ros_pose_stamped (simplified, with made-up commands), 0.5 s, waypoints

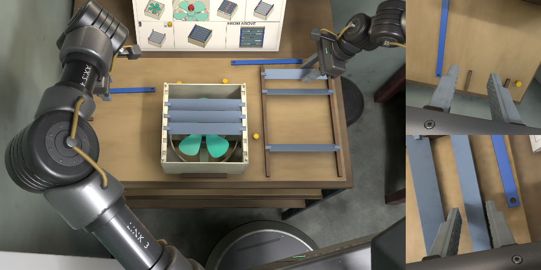R 594 -167 41, 5 45 -89, 97 -24 -7, 32. L 605 368 197, 0 0 -100, -97 24 0, 37. Base. Camera 168 260 1045, 30 -9 -95, -25 -97 1
right_pose: {position: {x: 0.5941, y: -0.1675, z: 0.0410}, orientation: {x: -0.772, y: -0.591, z: -0.163, w: 0.168}}
right_gripper: {position: 0.0318}
left_pose: {position: {x: 0.6050, y: 0.3677, z: 0.1970}, orientation: {x: -0.617, y: 0.787, z: 0.001, w: 0.002}}
left_gripper: {position: 0.0368}
base: {forward: 0.0000, left: 0.0000, turn_left: 0.000}

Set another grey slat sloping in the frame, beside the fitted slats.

right_pose: {position: {x: 0.5943, y: -0.1658, z: 0.0388}, orientation: {x: -0.772, y: -0.591, z: -0.164, w: 0.168}}
right_gripper: {position: 0.0000}
left_pose: {position: {x: 0.6050, y: 0.3675, z: 0.1972}, orientation: {x: -0.617, y: 0.787, z: 0.001, w: 0.002}}
left_gripper: {position: 0.0366}
base: {forward: 0.0001, left: 0.0000, turn_left: 0.000}
